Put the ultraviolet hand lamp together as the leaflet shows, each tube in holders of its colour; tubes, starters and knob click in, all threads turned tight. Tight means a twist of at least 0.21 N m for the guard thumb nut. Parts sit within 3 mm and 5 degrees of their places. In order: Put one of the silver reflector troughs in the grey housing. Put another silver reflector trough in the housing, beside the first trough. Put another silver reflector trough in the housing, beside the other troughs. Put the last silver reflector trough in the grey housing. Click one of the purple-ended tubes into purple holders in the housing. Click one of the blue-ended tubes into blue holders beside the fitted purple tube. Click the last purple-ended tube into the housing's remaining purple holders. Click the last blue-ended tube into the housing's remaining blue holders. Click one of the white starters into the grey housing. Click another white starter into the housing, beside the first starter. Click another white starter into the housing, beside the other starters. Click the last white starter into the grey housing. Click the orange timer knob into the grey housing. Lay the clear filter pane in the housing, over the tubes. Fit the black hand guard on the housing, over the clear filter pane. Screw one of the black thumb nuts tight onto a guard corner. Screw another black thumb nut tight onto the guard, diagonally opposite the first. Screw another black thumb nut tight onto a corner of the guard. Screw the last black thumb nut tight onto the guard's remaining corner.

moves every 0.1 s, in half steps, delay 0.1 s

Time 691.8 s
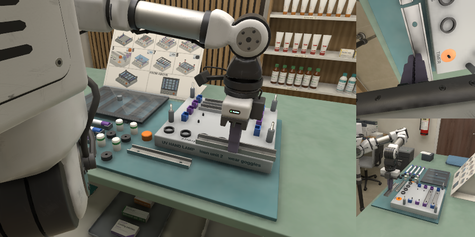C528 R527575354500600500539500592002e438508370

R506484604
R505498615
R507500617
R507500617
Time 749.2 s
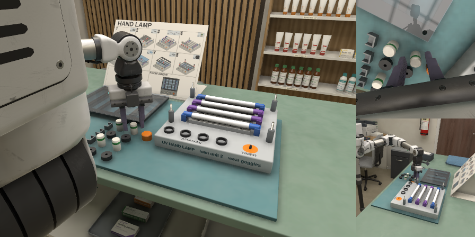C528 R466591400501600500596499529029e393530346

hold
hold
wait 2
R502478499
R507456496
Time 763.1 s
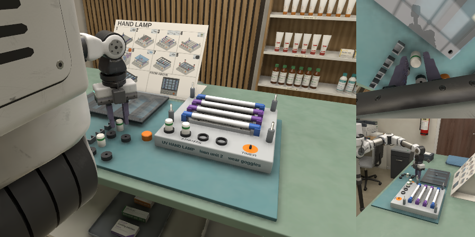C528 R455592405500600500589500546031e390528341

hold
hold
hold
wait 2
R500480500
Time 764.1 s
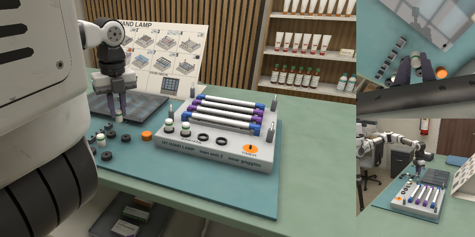C528 R455582405500600500589500546020e390524341

R533428487
R561452473
R585476463
R596492458
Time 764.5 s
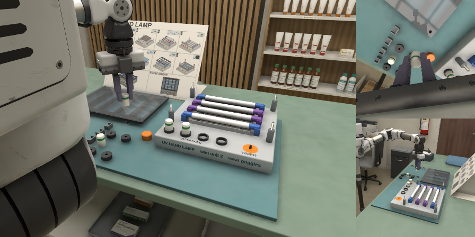C528 R466569400500600500589500546020e395516344

R598498457
R599500455
R599500455
R598500457
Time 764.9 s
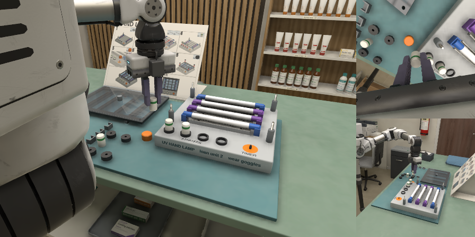C528 R484568392500600500589500546020e402514350

R598500457
R598502457
R593506458
R577522467
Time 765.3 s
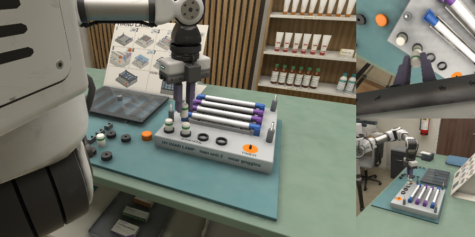C528 R504569383500600500589500546020e414511360

R555540475
R529548488
R512542495
R502526499
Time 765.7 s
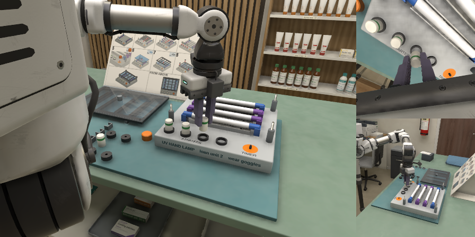C528 R514576379500600500589500546020e424512366

hold
hold
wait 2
R501502502
R501506502
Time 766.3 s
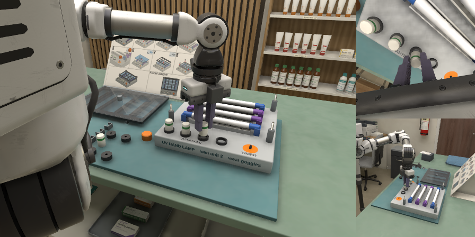C528 R514579379500600500589500546020e424514366

R500510500
R500512500
R500514500
R500516500
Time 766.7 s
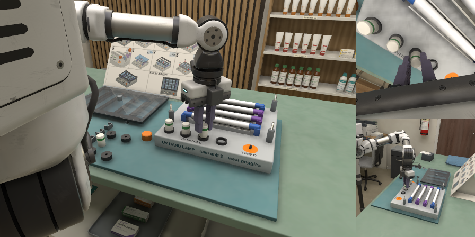C528 R514580379500600500589500546020e424515367

R500516500
R500518500
R500514500
R500506500
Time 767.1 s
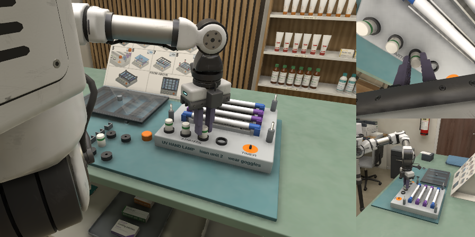C528 R514582379500600500589500546020e424516367

R500500500
R500494500
R500492500
hold
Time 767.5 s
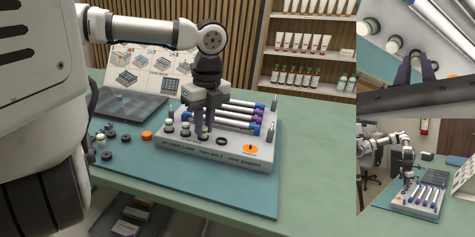C528 R514582379500600500589500546020e424516367

hold
R500492500500500500514
hold
hold
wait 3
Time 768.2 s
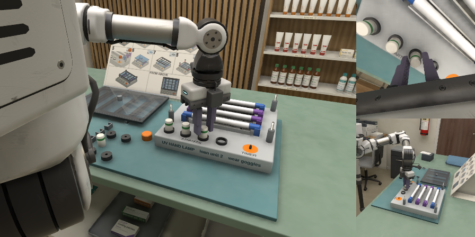C528 R514581379500600500589500546033e424515367

R500492500
R500472500
R490454501
R471446504
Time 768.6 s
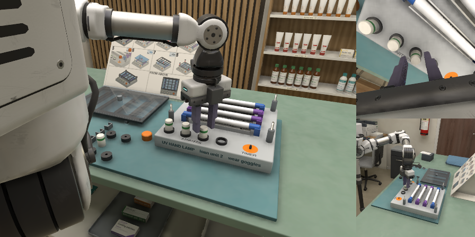C528 R514578379500600500589500546034e424514366

R444460506
R419484507
R400504508
R393512509
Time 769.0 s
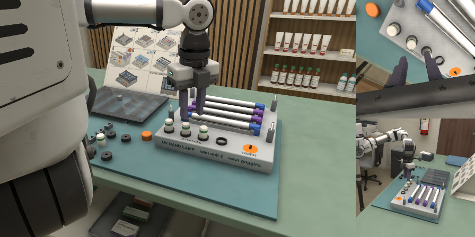C528 R504570380500600500589500546034e415511360

R393512509
R393512509
R393512511500500500497
R393512509
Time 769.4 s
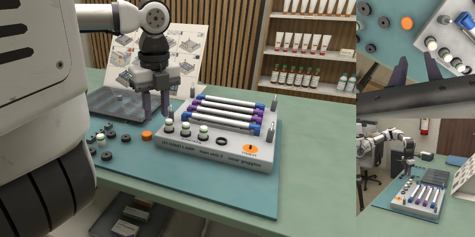C528 R482572382501600500589500546034e398515347

R393512509
R393512509
R402518509
R414528509
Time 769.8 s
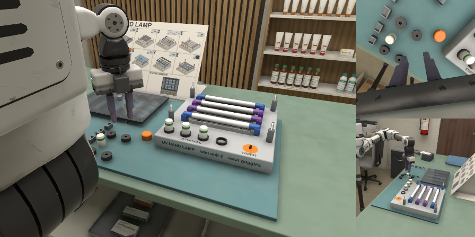C528 R460575384501600500589499546031e385519331

R439536506
R467542502
R489534502
R497518500
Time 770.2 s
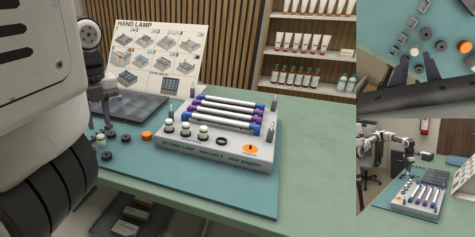C528 R447582385501600500589499546031e380524323

hold
hold
hold
hold
R501514502
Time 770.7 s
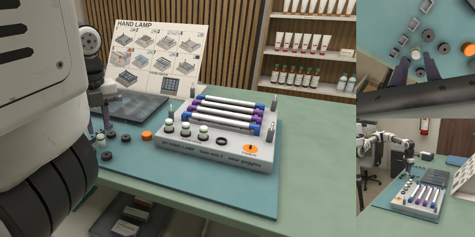C528 R446584385501600500589499546031e380525323

R501530502498500501500
R500538500
R500534500
R500520500
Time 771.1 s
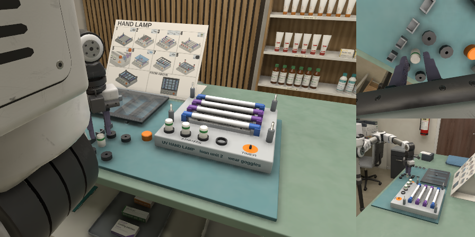C528 R446589385500600499589500546031e380527324

R502506499
hold
R500500500500500500470
hold
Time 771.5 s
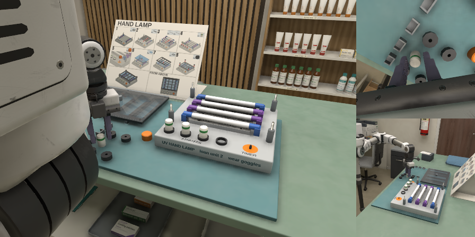C528 R446591385500600499589500546031e380528324

hold
hold
hold
hold
R500480500
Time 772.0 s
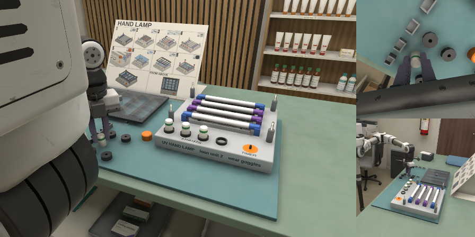C528 R446591385500600499589500546020e380528324

R500456500
R500432500
R504420499
R521418497
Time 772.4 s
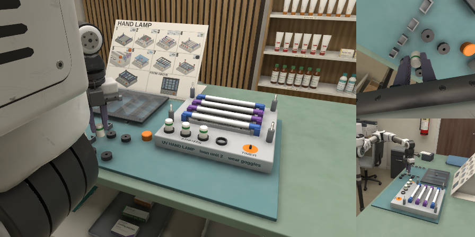C528 R446581385500600500589500546020e380524323

R543430494
R573456489
R596480488
R607496486
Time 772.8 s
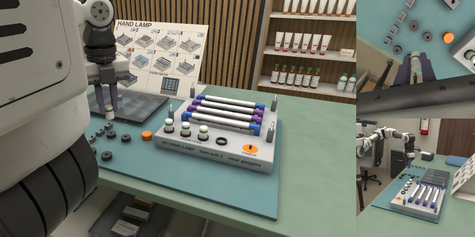C528 R457569383500600499589500546020e384516328

R609500487
R609500484
R609500484
R607500486
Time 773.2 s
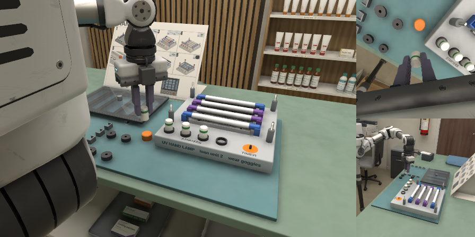C528 R480569380499600499589501546020e395512343

R607500486502500499500
R609500487
R609500487
R607500486
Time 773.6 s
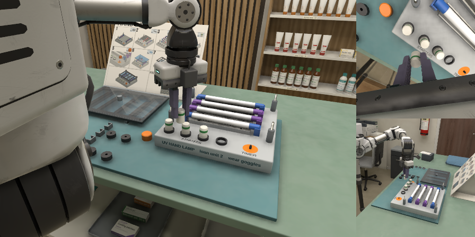C528 R502569377500600500589501546020e411509357

R604502486
R587518487
R567536492
R539544495
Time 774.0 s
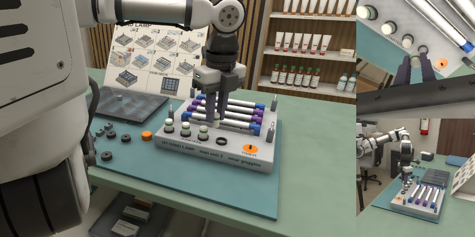C528 R522571375499600500589501546020e430508367

R516542497
R503526500
R500510500
hold
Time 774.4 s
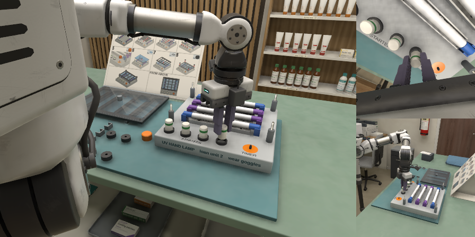C528 R525578374500600500589500546020e435512370

hold
R499502498
R499506498
R500510500
R500512500
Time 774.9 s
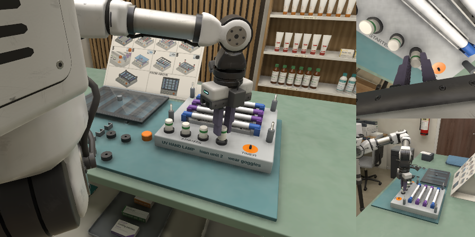C528 R525579374500600500589500546020e435512370

R500514500
R500516500
R500516500
R500518500
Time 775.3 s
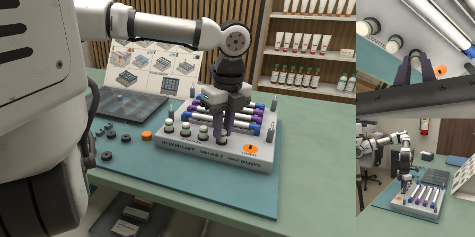C528 R525581374500600500589500546020e435513370

R500514500
R500506500
R500498500
R500492500
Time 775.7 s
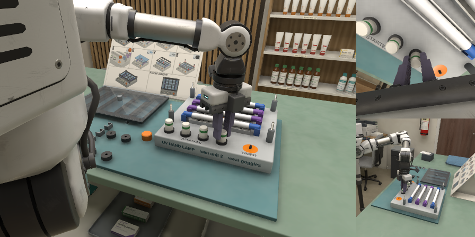C528 R525582374500600499589500546020e435513370

hold
hold
R500490500502500499514
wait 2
R500490500500500500500
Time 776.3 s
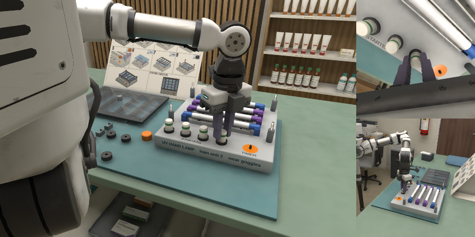C528 R525582374500600499589500546020e435513370

hold
hold
R500500500
R499480498
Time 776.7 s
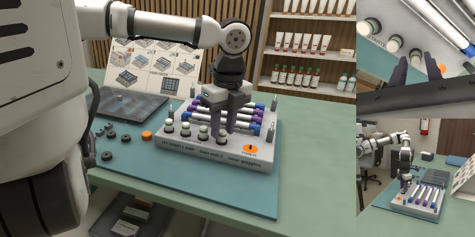C528 R525580374500600500589500546034e435513370

R496456501
R478446509500498500500
R453452520500494500504
R424474529500492500500
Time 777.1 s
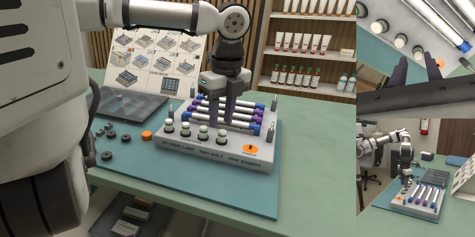C528 R521571376500600500588500547034e430509367

R404494536500490500506
R395508541500490500500
R394510543500490500503
R394510543498490501500
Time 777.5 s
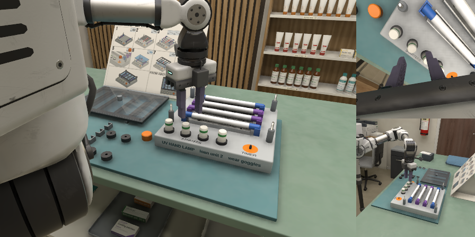C528 R503571383501600500585499552043e417510361

R395512541498488501500
R403522538500490500500
R416534534501492502500
R443548523501494502500
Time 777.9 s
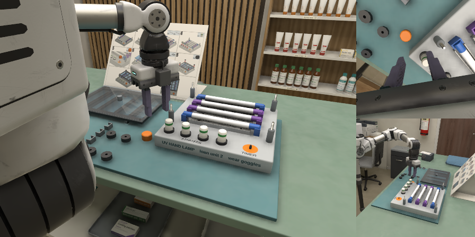C528 R482574391501600499581499558043e402513351

R468558512501496502503
R487560503
R496550501
R501530502500500500500
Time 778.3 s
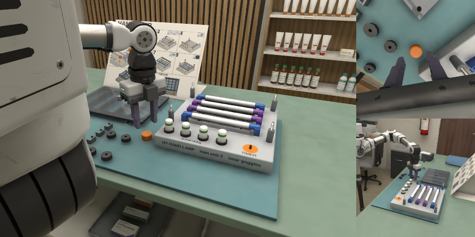C528 R476586393500600500580500560046e397519348

hold
R500500500
hold
hold
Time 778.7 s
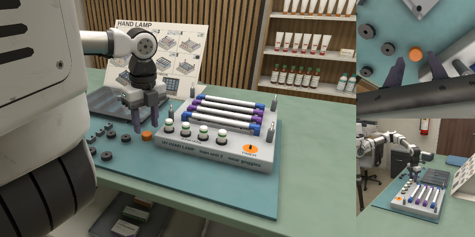C528 R476588393500600500580500560046e398521349

hold
R500512500
R500526500
R500534500
R500532500
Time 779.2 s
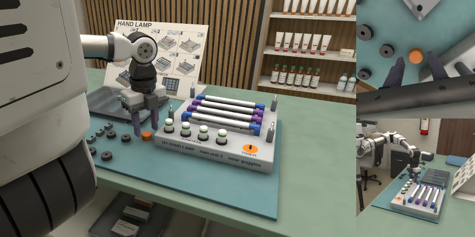C528 R476592394500600500580500560046e398522349

R500520500
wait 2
R500498500500500500460
R500498500500500500460
R500500500500500500460
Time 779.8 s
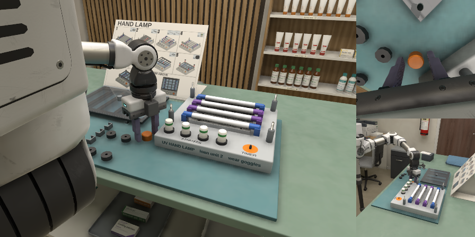C528 R476595394500600500580500560046e398524349

hold
R500500500500500500470
hold
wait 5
R500480500
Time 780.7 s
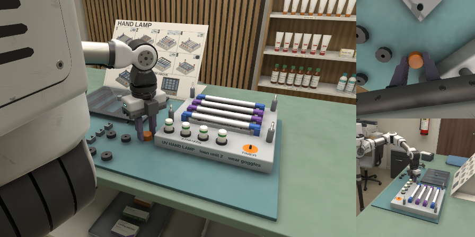C528 R476595394500600500580500560029e398524349

R500456500
R500430500
R506418498
R522418491
